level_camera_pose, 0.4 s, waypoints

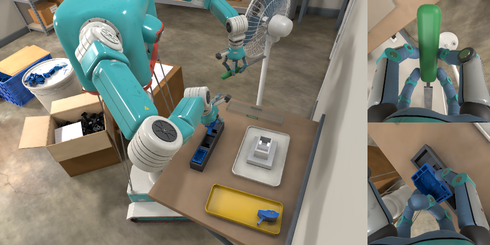R 37 703 670, 22 90 38, -39 44 -81, 71, tips 0 -102 103, 22 0 125, 0 -17 79, -23 0 125. L 164 689 963, 0 100 -1, -96 1 29, 33, tips 0 22 122, 24 0 122, 0 -24 122, -23 0 122. Base. Camera 813, -7 72 69, 99 10 0
R509676418522590538461544419071t500500500i500500500m500500500r500500500 L541672491500600499404501529033t500500500i500500500m500500500r500500500 B500500500

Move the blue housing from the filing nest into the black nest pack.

R514681427528594520462530413071t500501500i490500496m500500501r511500496 L541672491500600498404500529018t501475485i463498474m505536476r534498478
